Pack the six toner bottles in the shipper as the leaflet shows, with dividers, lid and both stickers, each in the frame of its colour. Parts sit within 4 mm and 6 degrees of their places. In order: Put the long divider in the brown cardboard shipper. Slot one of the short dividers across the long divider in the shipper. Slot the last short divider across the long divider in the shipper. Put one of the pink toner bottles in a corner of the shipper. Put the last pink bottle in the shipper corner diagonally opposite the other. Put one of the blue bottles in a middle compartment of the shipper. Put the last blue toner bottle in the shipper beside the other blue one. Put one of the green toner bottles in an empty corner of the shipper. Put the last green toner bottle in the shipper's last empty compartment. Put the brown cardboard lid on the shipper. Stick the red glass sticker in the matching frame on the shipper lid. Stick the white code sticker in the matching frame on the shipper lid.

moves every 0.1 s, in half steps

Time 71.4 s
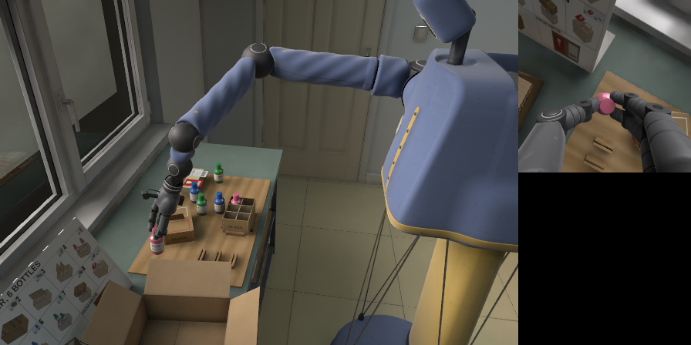C532 R417725513463593497473493596014t500482676i515518678m485519678e501607604

R554436540500504500500
R571462552502506500500
R578484559502506498500
R583494560500506498500
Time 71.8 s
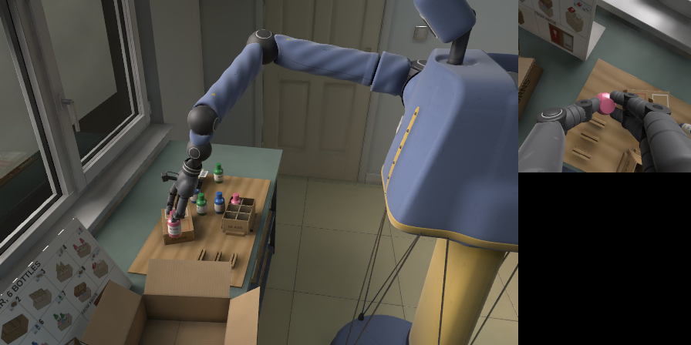C532 R433715526463593498477493597014t500482676i515518678m485519678e505599619

R585500559500506498500
R585500559502506498500
R583500560502508500500e526488564
R583500560502508500500
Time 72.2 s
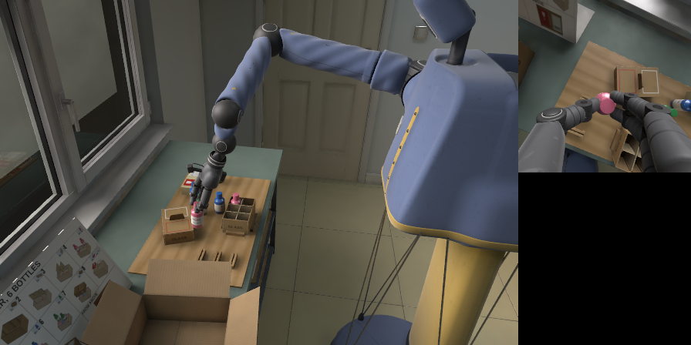C532 R451715540462593500482493598014t500482676i515518678m485519678e511597634

R585498561502506498500
R585500561500506498500
R583500562500508498500
R583500560502508498500
